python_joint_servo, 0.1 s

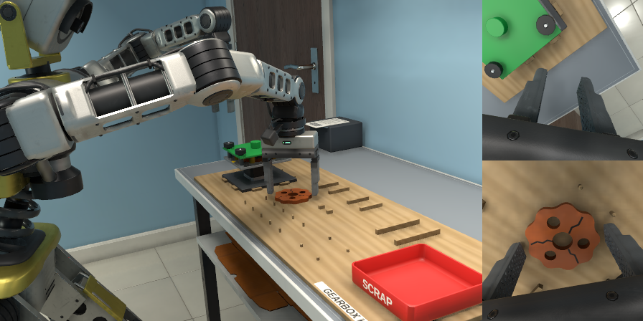R joints 102 -9 -117 57 -63 74 -7, 493 76 31, 0 0 -100, -92 40 0, 86. L joints 126 67 -106 113 109 -101 -79, 370 300 182, 0 0 -100, -82 57 0, 34. Torso joints 303. Base. Camera 328 -906 378, 6 96 -27, 99 -9 -8
right.servo_j([1.789, -0.166, -2.037, 0.991, -1.100, 1.292, -0.124])
right.gripper.move(0.086)
left.servo_j([2.196, 1.173, -1.842, 1.978, 1.908, -1.764, -1.371])
left.gripper.move(0.034)
torso.move(0.303)
base.move(0.000, 0.000, 0.000)

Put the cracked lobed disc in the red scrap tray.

right.servo_j([1.778, -0.167, -2.042, 0.991, -1.106, 1.282, -0.122])
